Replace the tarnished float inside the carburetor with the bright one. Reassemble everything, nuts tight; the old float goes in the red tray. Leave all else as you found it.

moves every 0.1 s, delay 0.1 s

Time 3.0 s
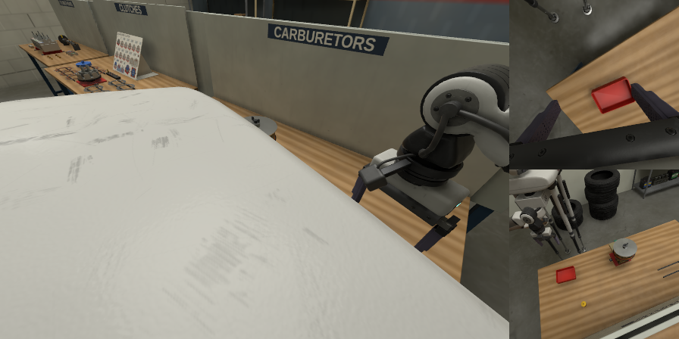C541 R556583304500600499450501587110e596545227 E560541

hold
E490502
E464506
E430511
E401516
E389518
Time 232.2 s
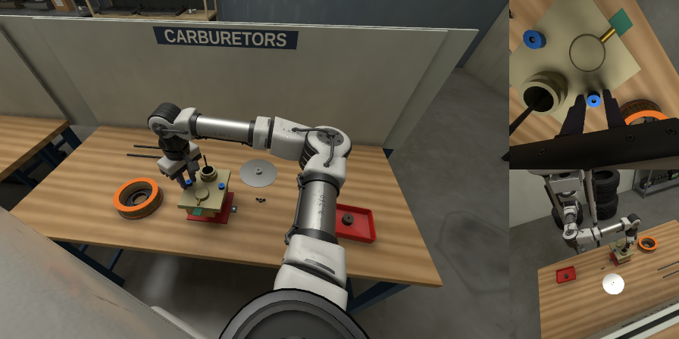C547 R448629356500600500443500418027e534574332 E526547

R500500500500500500473
hold
hold
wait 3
R500500500500504500500
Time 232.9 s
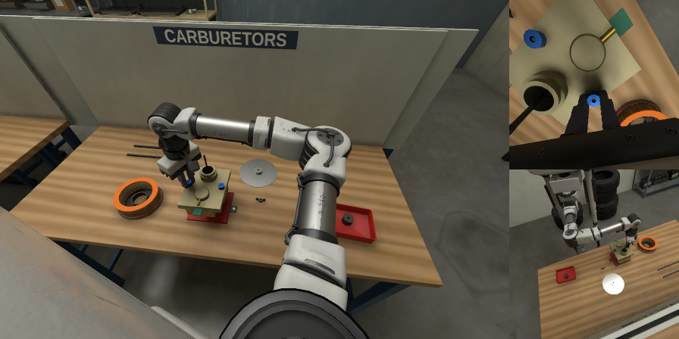C547 R448629356500600500443500418018e534574332 E526547

R500501500500524500500
R500501500499545500500e501503500
R500501500499557500500
R500501499499559500500
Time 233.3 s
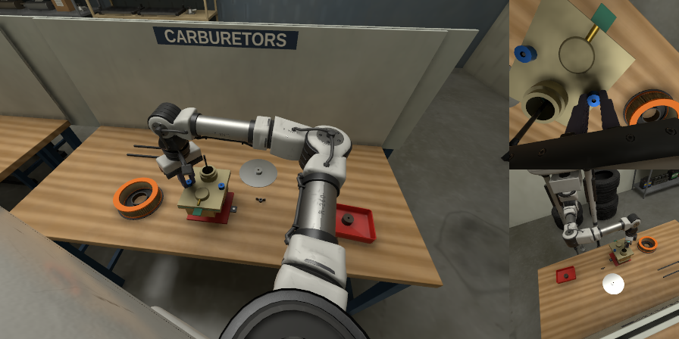C547 R448630356500600500415500448017e534575332 E526547

R500501499499560501500
R500501499499560501500
R499501499499560501500
R499501499499559501500
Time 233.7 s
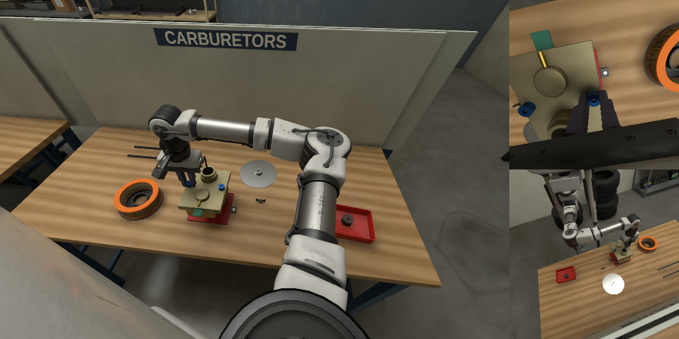C547 R448631356500600501402500518017e535575332 E526547

R499501499499559501500e500502500
R498501499499560501500
R498501500499560501500
R498501500499560501500
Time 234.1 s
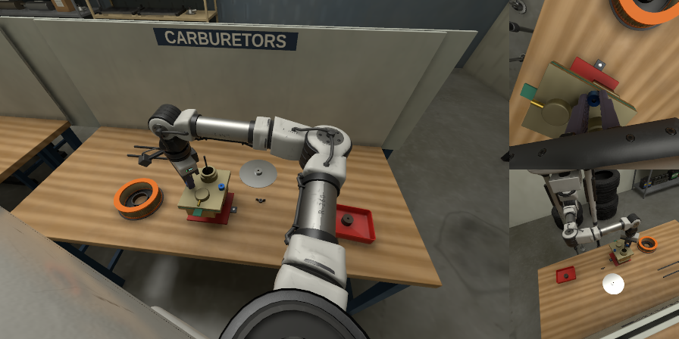C547 R448630356501600500457500590017e534573332 E526547

R498501500500559501500
R498501500500559501500
R498501501500560501500e500501500
R498501501500560501500
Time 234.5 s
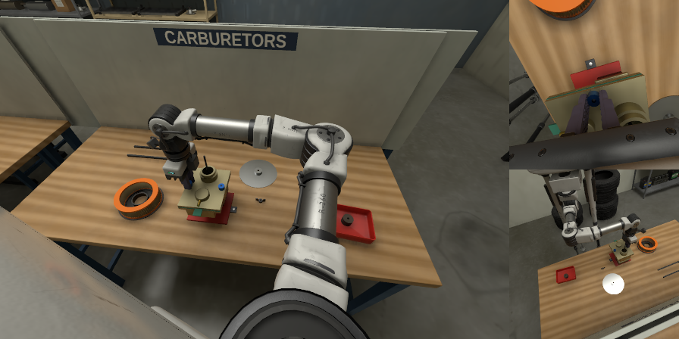C547 R448630355501600500528500596017e534572332 E526547

R498501501500560501500
R498501501500560501500
R498501502500560501500
R498501502500560501500
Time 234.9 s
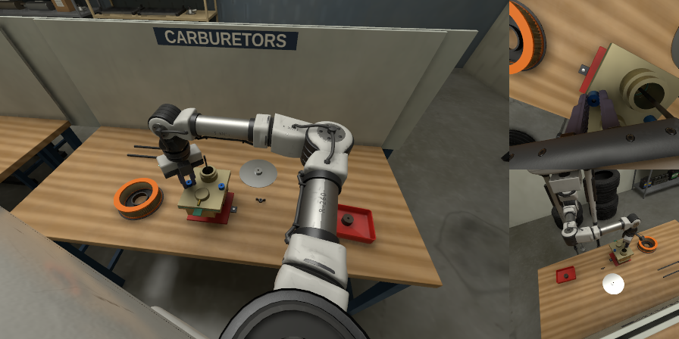C547 R448630355501600500590499543017e534571332 E526547

R499501502500560501500
R499501502500560501500e500500500
R499501502500560501500
R499501502500560501500
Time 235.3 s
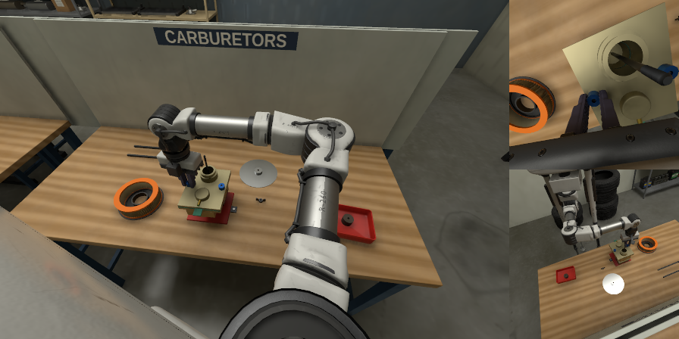C547 R448630355501600500593499462017e534569332 E526547

R499501502500560501500
R500501502500556501510
R500501501500536501500
R500501501500515501500
